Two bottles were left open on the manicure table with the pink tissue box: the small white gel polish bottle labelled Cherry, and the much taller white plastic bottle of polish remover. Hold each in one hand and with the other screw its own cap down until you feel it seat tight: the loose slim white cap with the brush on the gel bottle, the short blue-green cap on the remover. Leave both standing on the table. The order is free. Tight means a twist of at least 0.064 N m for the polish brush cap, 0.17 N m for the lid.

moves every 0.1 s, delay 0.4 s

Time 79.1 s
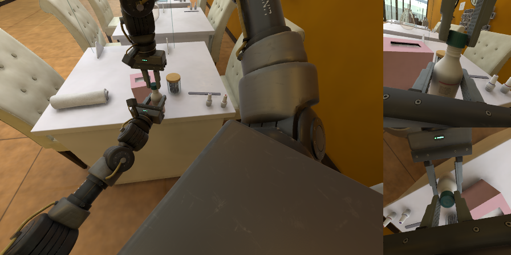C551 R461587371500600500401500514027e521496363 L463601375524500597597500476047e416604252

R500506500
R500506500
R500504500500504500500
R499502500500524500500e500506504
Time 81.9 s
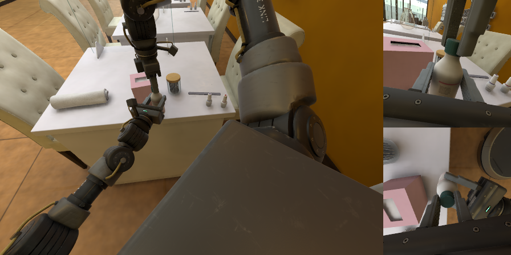C551 R462590371500600500528500404027e522504368 L463601375524501597597500476047e416604252

R500501500499515500500 L499499500500498500490
L499499500501498500490
L499499500501498500490
hold
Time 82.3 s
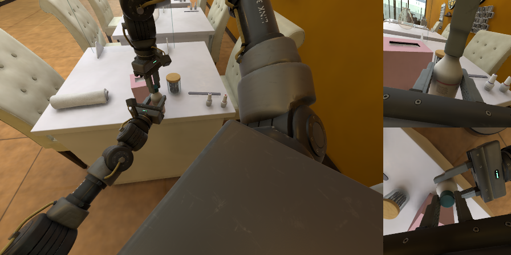C551 R461590371500600501452501412027e521505369 L463601375525501597597500475046e415603252

hold
hold
L499498500501498500522
hold
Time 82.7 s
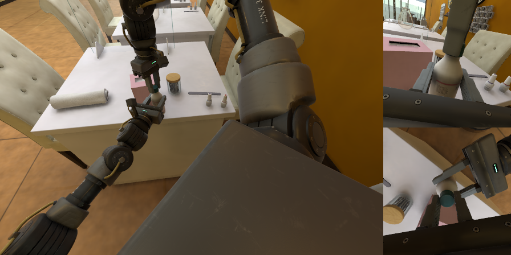C551 R461590371500600500448500414026e521505369 L463601375525501597597500475046e415603252

R500499499
L500501500500499500500
L498501492
L495501478
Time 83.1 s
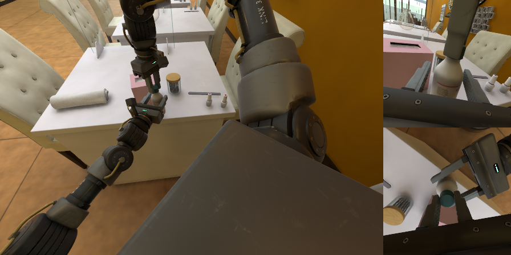C551 R462590371500600500447500415026e521505369 L462600375524500597597500476067e415603252

R502497506500499500500 L492500468
R505494518500497500500e504491495 L491500465
R510484529500491500500 L494500473
R516468533501482500500 L498499487
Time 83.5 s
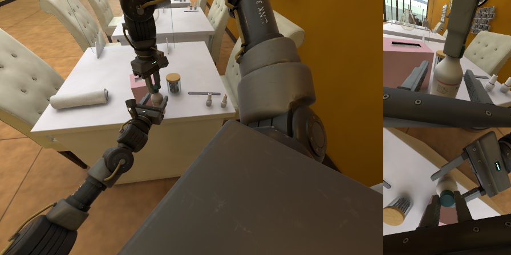C551 R462590371500600500447500415026e521505369 L462600373523500597597500477068e415604251

R520458536501474500500 L500499497
R524455540501469500500
R526464545501465500500e502486491
R528478551501460500500
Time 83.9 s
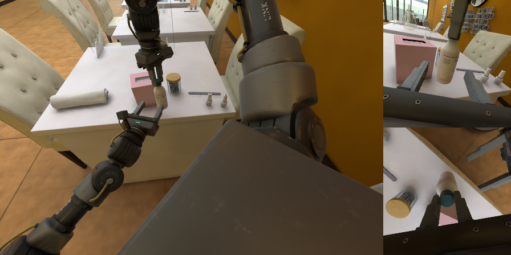C551 R465586380500600499455499410026e524502368 L459600361523500597597500477068e407609242

R531491555501456499500
R532497557501455499500
R531502555501457500500
R529509551501460500500
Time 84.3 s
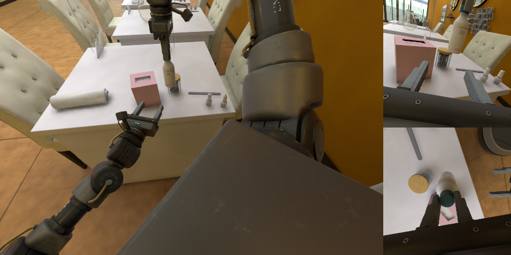C551 R475569398499600499502499400026e527495363 L459600361523500597597500477068e406609242

R524523541502468499500
R515541527502479499500
R508551513501489500500
R503550505500495500500
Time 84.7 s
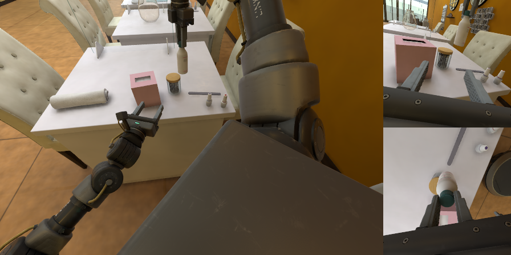C551 R488569421499600499561500421026e521496363 L459600361523500597597500477068e406609241

R501543501500498500500
R500534500
R500524499
R500516499
